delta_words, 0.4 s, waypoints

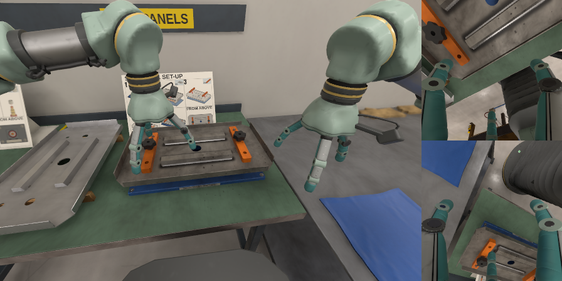R 229 263 277, 0 100 0, -99 0 -11, 142, tips 0 -82 147, 71 41 147, -71 41 147. L -131 258 320, 0 100 0, 99 0 11, 142, tips 0 82 147, 71 -41 147, -71 -41 147. Base. Head -6 36. Camera 1312, 0 60 80, 100 0 0

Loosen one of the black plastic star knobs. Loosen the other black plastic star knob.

R left 2 up 1 tipaway 0 L left 2 tipaway 0 B512462515
